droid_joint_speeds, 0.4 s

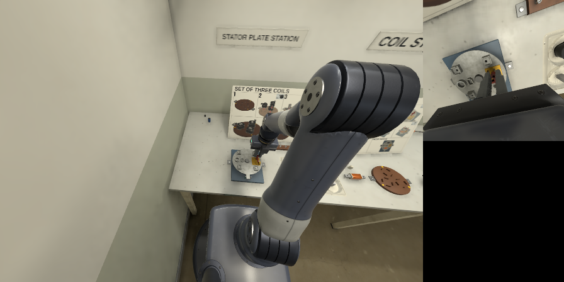R joints 6 27 107 0 46 -6, 413 -36 923, -2 0 -100, -1 -100 0, 12. Torso joints 513. Base. Head 6 53. Camera 15 161 1531, 60 6 -80, 10 -100 0

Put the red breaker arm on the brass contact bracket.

[0.00, 0.04, 0.00, 0.00, -0.04, 0.00, 1.00, 0.000, 0.000, 0.000, 0.000, 0.00, 0.00]
